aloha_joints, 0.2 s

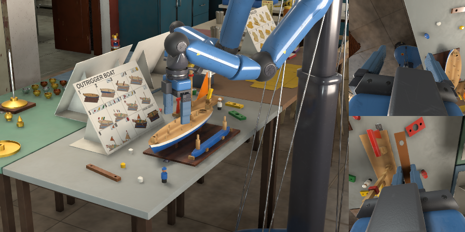R joints 79 12 90 9 -105 -108, 191 -619 149, 14 8 -99, 51 -86 1, 19. L joints -6 35 81 0 -115 6, 617 162 289, 0 0 -100, 0 -100 0, 94. Torso joints 824. Base. Camera 1439 1610 901, -46 -82 -35, -87 49 0
[-0.099, 0.605, 1.406, -0.001, -2.010, 0.098, 1.00, 1.383, 0.203, 1.576, 0.156, -1.826, -1.887, 0.20, 0.824, 0.000, 0.000, 0.000]

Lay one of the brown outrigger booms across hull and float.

[-0.098, 0.605, 1.406, 0.000, -2.010, 0.098, 1.00, 1.308, 0.156, 1.711, 0.157, -1.906, -1.794, 0.10, 0.824, 0.000, 0.000, 0.000]
